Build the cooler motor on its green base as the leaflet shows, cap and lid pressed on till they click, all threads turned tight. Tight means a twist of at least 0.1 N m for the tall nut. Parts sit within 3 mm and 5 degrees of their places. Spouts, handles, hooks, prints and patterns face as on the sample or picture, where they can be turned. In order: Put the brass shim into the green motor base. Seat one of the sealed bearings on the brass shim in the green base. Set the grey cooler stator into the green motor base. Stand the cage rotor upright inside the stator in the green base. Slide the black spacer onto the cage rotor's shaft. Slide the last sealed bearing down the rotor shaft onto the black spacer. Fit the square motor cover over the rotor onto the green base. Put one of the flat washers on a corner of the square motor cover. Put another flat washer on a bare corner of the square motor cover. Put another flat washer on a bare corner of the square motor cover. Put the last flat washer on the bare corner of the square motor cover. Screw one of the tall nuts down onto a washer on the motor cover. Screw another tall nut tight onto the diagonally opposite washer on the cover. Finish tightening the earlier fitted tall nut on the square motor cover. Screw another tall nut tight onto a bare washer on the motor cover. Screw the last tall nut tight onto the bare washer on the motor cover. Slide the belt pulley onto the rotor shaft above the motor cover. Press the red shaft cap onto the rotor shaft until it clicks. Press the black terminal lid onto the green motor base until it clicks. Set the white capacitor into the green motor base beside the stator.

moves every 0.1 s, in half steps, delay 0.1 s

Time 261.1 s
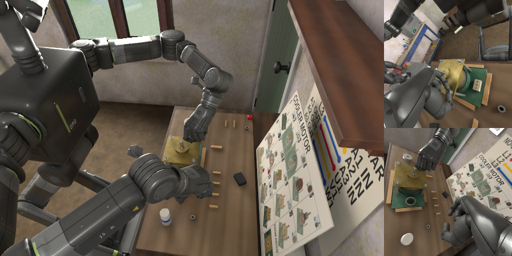C545 R496648334500600500574501567009t518530606i518564608m506543574r490540566l479539560e418608269 L500664395507599490581500558002t517466606i520443609m506455563r490458556l478458551e477615478

L495500503502570501500t503494497r500499500
L495500503502536501500
hold
hold
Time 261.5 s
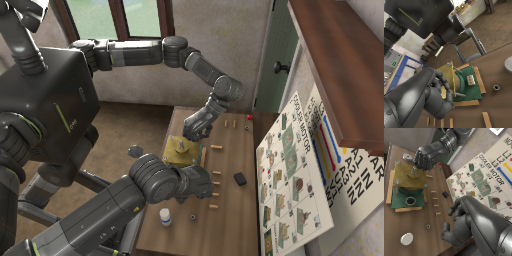C545 R496649334499600500574501567009t518530606i518564608m506543574r490540566l479539560e418608269 L499664395502599488598501521003t518467607i520443609m506455563r490457556l478458551e480615465

L496500505501500498500t501494497i500507496
Lt500498499i500503499
L497500503t500501500i500499500
hold
Lt501502500i501498500
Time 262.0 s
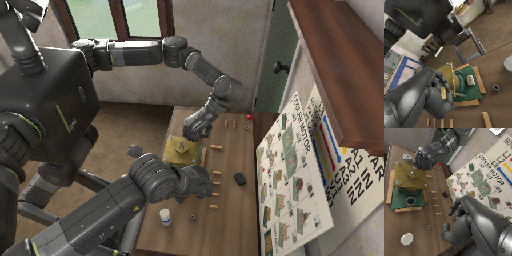C545 R496648334500600500574500567009t518530606i518564608m506543574r490540566l479539560e418608269 L499664395502599488598501521004t517468607i519443609m506455563r490457556l478458551e480615465

Lt500503500i500497500
Lt501505500i500494500m500500501r500501501l500500501
Lt500505499i499494499m500501505r500502503l500502504
Lt500502500i499496499m500502507r500501503l500501503
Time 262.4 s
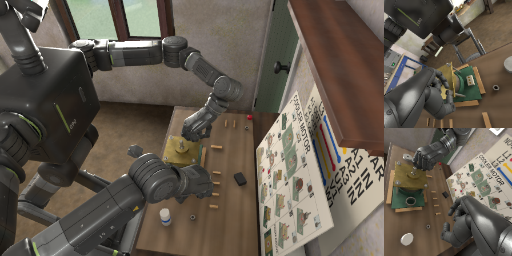C545 R496648334500600500574500567009t518530606i518564608m506543574r490540566l479539560e418608269 L499664395502599488598500521009t518471607i519439609m506455563r490457556l478458551e480615465

Lt500498500i499499499m500502508r500502506l501502505
Lm500500506r500501505l500500503
Li499500500m500499504r500500504l500500503
L499498502500496500500r500500502l500500502
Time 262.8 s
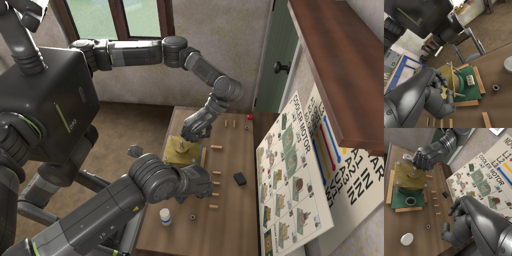C545 R496648334500600500574501567009t518530606i518564608m506543574r490540566l479539560e418608269 L499664395503599488598500521010t518471607i518436608m506457572r490460563l478460556e480615465

L499498502500476500500r500500502
L499498502500450500500m500500501e493496546
L499498504500422500500r500500502l501500501
L499496504500402500500
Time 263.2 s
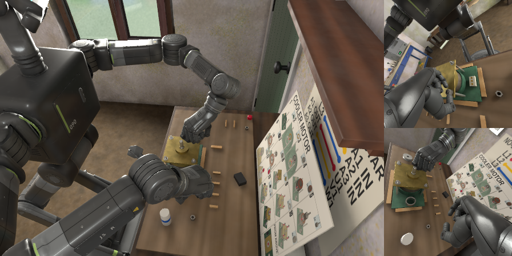C545 R496649334499600500574500567009t518530606i518564608m506543574r490540566l479539560e418608269 L500664395504599489593500537010t518471607i518435608m506456574r490460565l478460558e479615469

L499498504498392499500e470488593
L499498502498390499500l500501501
L499498502498398499500e470458566
L498496499498408499500
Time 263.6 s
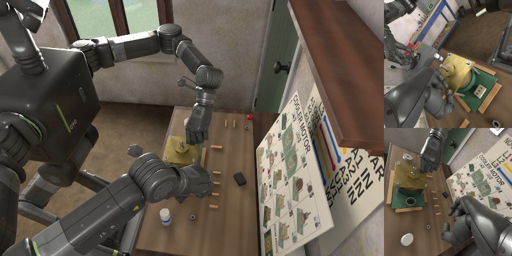C545 R496648334500600500574501567009t518530606i518564608m506543574r490540566l479539560e418608269 L500664396511599496539500592010t518471607i518435608m506457574r490460566l479461559e474612486

L500496500498416499500e482438526
L498498501500420500500
L499496502500426500500
L498498501500428500500e500460487
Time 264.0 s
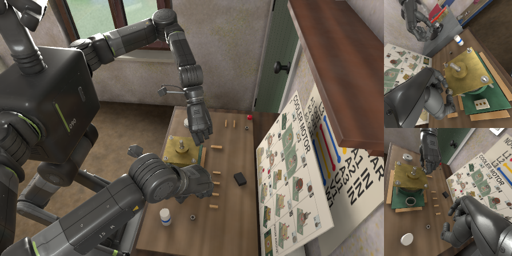C545 R496648334500600500574501567009t518530606i518564608m506543574r490540566l479539560e418607270 L500664396512599503483499599010t518471607i518435608m506457574r490460566l479461560e470601492

L499500502500424500500
L499498502500418500500
L499496502498410499500
L499496502499400498500e524492438
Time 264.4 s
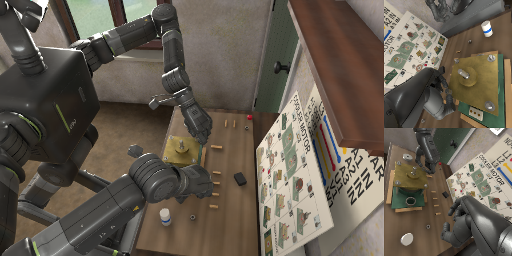C545 R496648334499600500574501567009t518530606i518564608m506543574r490540566l479539560e419608270 L500664396509599508442499581010t518471607i518435608m506457574r490460566l479461560e471596489

L499498502501392498500
L499498502500390500500e527490400
L498498501500396500500
L498498501500410500500
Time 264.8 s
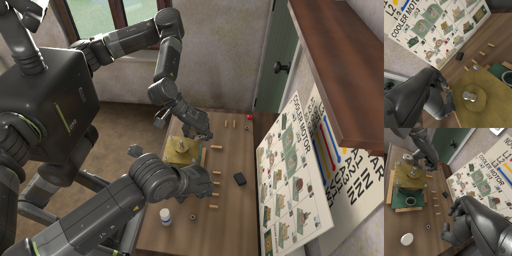C545 R496648334499600500574501567009t518530606i518564608m506543574r490540566l479539560e419608270 L500664397503599511403500524010t518471607i518435608m506457574r490460566l479461560e476595474

L495500503502438501500
L497498503502468501500
hold
hold
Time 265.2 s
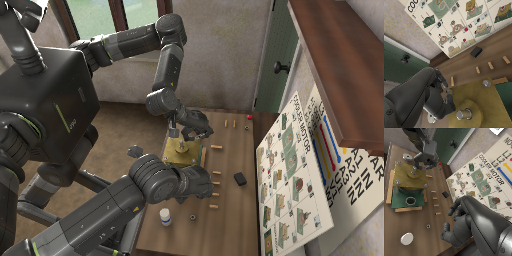C545 R496649334499600500574501567009t518530606i518564608m506543574r490540566l479539560e419608270 L500664397498599512402500479010t518471607i518435608m506457574r490460566l479461560e478596463

hold
Lt500497500i501503500
Lt500495500i501505500
Li501505500
Li500505500
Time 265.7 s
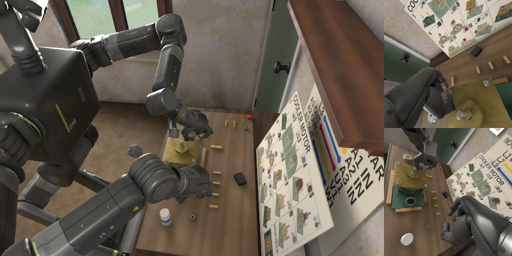C545 R496648334500600500574500567009t518530606i518564608m506543574r490540566l479539560e419608270 L500664397497599512402500479006t518468607i518438608m506457574r490460566l479461560e479596462

Lt500502500i500505500
Lt500502499i500502499
Lt500498498i501504497m500500498r500500498l500500499
Lt500494497i501506496m500500497r500500497l501500497
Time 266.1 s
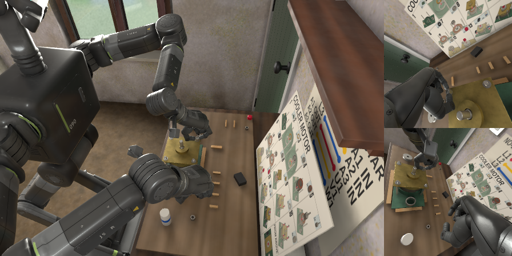C545 R496648334499600500574501567009t518530606i518564608m506543574r490540566l479539560e418608270 L500664397497599512402500479004t518468607i518442609m506457574r490460566l479461560e479596462

Li501507496m500500497
Lt500493497i501508496m500500497r500500497l501499497
L498498501500504500500t501493497m500500497r500500497l501499497
L498498501500528500500i502509496m500500497e496492522
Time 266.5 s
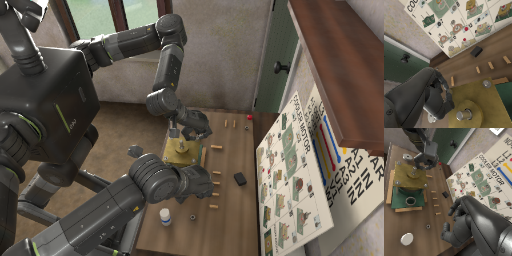C545 R496648334499600500574501567009t518530606i518564608m506543574r490540566l479539560e418608270 L500664397497599512402500479002t518466606i518442608m506456570r490460562l479461556e479596462

L499498502498558499500m500500497r500500497l500500498
L499498502498588499500m500500497l500500498
L498498501500604500500m500500497r499500497l500500498e477500591
L498500499500612500500
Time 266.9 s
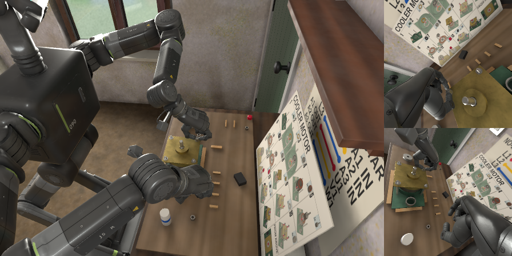C545 R496648334500600500574500567009t518530606i518564608m506543574r490540566l479539560e418608270 L500664397501599512401500513002t518466606i519442608m506456567r491460560l479460554e477595472

L496500499500610500500m500500497r500499498l500499498e471502585
L496500501498600499500e472490560
L496500501500584500500
L496500501499576502500m500499499r499499499l500499499
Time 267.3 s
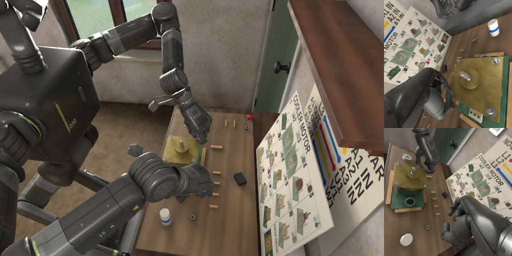C545 R496649334500600500574500567009t518530606i518564608m506543574r490540566l479539560e418607270 L501664396510599507442500581002t518466606i519442609m506456563r491459557l479459551e471594487

L496498501499572502500
L498498501498570501500
L498498501500570500500r500498499
L496498501500576500500e512582501
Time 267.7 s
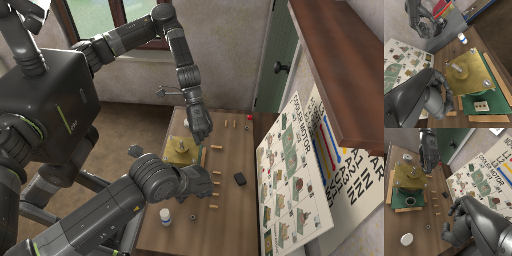C545 R496648334500600500574500567009t518530606i518564608m506543574r490540566l479539560e419609269 L501664396511599502487500599002t518466606i519442609m506455563r490458556l478458551e470596491

L496500501501588498500e517600486
L495500503498600499500
L495500503500610500500
L495500503500612500500
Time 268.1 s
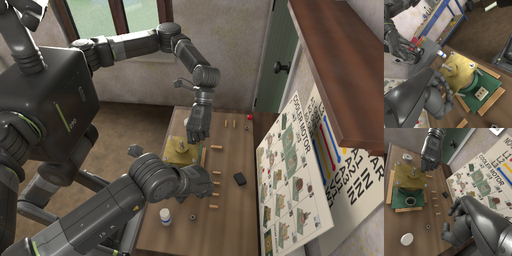C545 R496648334500600500574501567009t518530606i518564608m506543574r490540566l479539560e418607269 L500664395511599496538500593002t518466606i519442609m506455563r490457556l478458551e473612488

L495500503500598500500e529512417
L495500503500578500500
L497500503500546500500
hold
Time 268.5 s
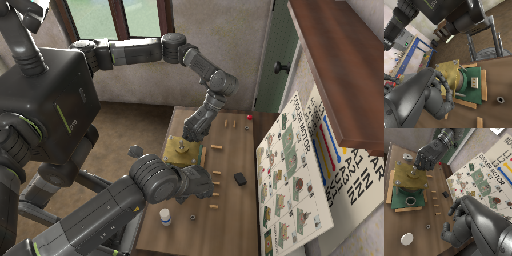C545 R496649334499600500574501567009t518530606i518564608m506543574r490540566l479539560e418608269 L500664395505599489589501545002t518466606i519442609m506455563r490457556l478458550e478616473

L497500503501502498500
hold
Lt501494497
Lt500497499i500504498
Lt500501500i500500501
Li500499500
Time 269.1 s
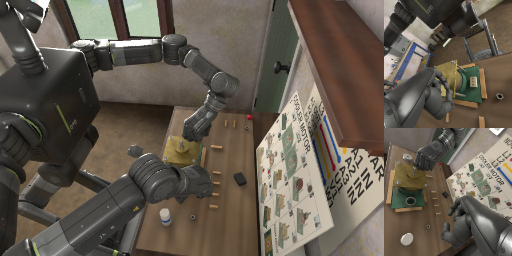C545 R496648334500600500574500567009t518530606i518564608m506543574r490540566l479539560e418608269 L500664395504599488591501542003t517467606i519442609m506455563r490457556l478458550e479616471

Lt500502500i500498500
Lt500503500i500497499
Lt500504500i500496500
Lt500504500i500496500
Lt500502500i499496500m500501503r500502502l500501502
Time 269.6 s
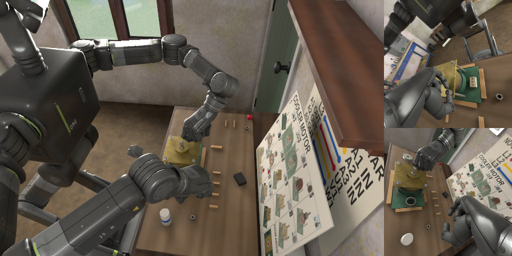C545 R496648334500600500574501567009t518530606i518564608m506543574r490540566l479539560e418608269 L499664395505599489591501542009t517471606i519438609m506455563r490457556l478458550e479616471

Lt500499500i499498499m500501507r500501504l500501503
Lm500501509r500502507l501502506
L499490502l501502505
L498478501m500500505r500500504l500500502
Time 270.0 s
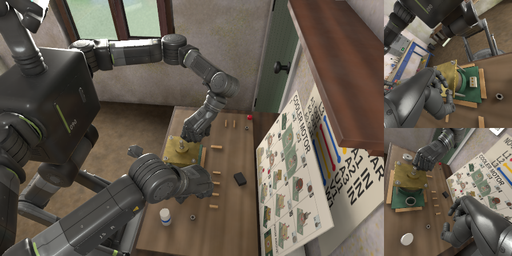C545 R496648334500600500574501567009t518530606i518564608m506543574r490540566l479539560e418608269 L500664395505599489591500542009t517471606i518436608m506457570r490459561l479460555e479616471

L498470501r500500502l500500502
L497468503r500500502
L499476504l501501503
Lr500500502l500500502
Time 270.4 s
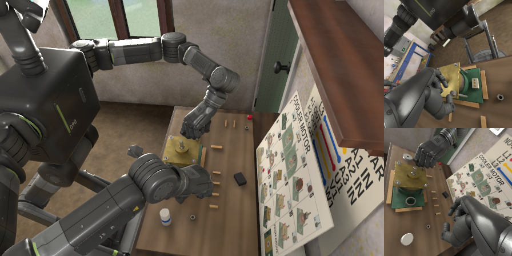C545 R496648334500600500574500567009t518530606i518564608m506543574r490540566l479539560e418608269 L499659395505599489591500542009t517470606i518436608m506457574r490459564l478461558e479614471

Lm500500501r500501501
Lr500501501l500500501
L498498501
R497502503i500501500 L498496501
R497520503499496498500 L498488501500492500500
R497544503497494495500 L499480504502482501500e495484515
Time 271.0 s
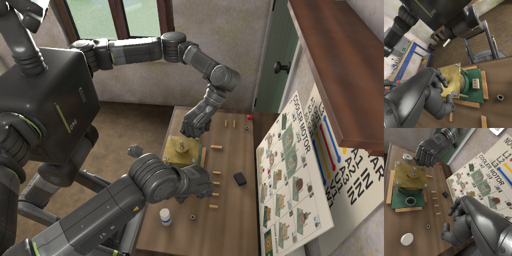C545 R496649334500600500574500567009t518530606i518564608m506543574r490540566l479539560e418608269 L500658395505599489591500542009t517470606i518436608m506457574r490460566l478461560e479613471

R497572503493492494500 L500474508502470501500e495480526
R497592503492490491500 L500472513502462501500e488482540
R497600503492490491500 L499476518502460501500e487488544
R497594503492490491500 L501478523502460501500e484488547
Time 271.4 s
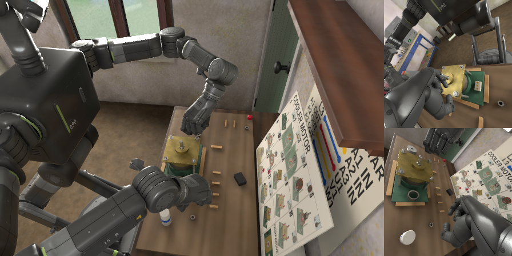C545 R496662334503600496570500571010t518530606i518565608m506543574r490540566l479539560e418613269 L500654396506599491581500558009t517470606i518436608m506457574r490460566l478461560e478610476

R497576503493492494500 L502484530501460502500e481488551
R497554503495494494500 L502486534499460502500
R499528502 L504488537499460502500
R498512501 L503488538501460502500
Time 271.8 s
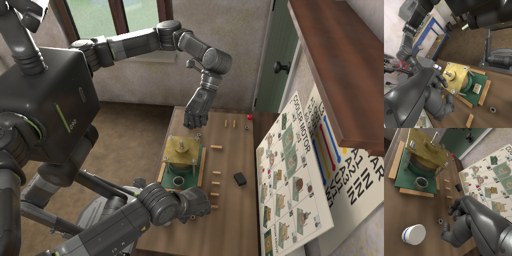C545 R496678334508599493566500575010t518530606i518565608m506543574r490540566l479539560e418618270 L500650401507600494562500578009t517470606i518436608m506457574r490460566l478461560e474608486

L503488538501460502500
R498500501 L504488537501462502500
L504488537501460502500
L504488535499460502500e471486543
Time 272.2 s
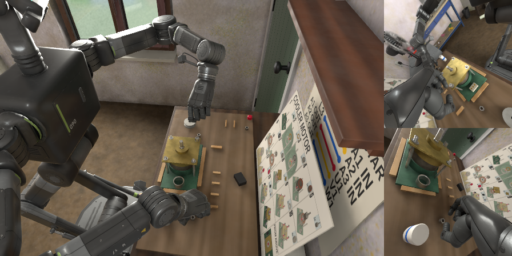C545 R496680334509599492566500575010t518530606i518565608m506543574r490540566l479539560e418619270 L501648409507600497539500592009t517470606i518436608m506457574r490460566l478461560e469607496

L504490537499460502500
L502488536501462502500
L502488536501460502500
L504488537499460502500
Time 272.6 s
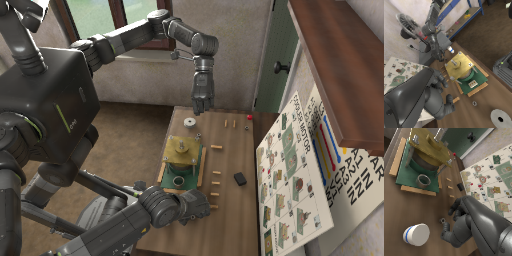C545 R496680335509599492566500575010t518530606i518565608m506543574r490540566l479539560e418619270 L503647416505600499512500599009t517470606i518436608m506457574r490460566l478461560e463604504

L504490537499460502500
L504488537499460502500
L504488537499460502500e471488529
L504490537499460502500e467484528
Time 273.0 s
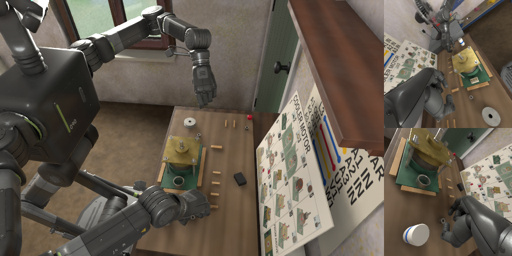C545 R496680335509599492566500575010t518530606i518565608m506543574r490540566l479539560e418619270 L504645423504600500484500599009t517470606i518436608m506457574r490460566l478461560e457603511

L502490534499460502500e469488526
L502494534501460502500
L502496528499460502500
L501506523499460502500
